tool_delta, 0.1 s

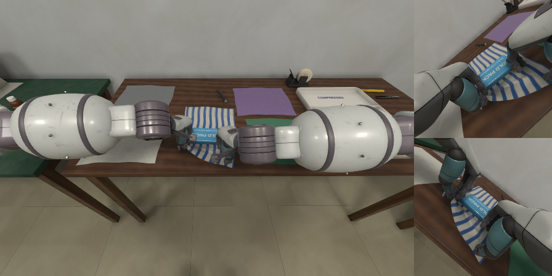R 66 495 362, -2 100 9, -20 -9 98, 48, tips 21 24 153, 30 92 155, 6 93 154. L -87 480 394, -1 100 1, -21 1 -98, 0, tips 22 -52 151, 31 -70 153, 6 -67 152. Base. Head 0 49. Camera 1323, 0 75 66, 100 0 0

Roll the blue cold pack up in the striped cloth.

R501500512505501500498t501502500i500498500m500500501 L500498501500500500500t503479491i498515494m501504499 B500500500 E500500
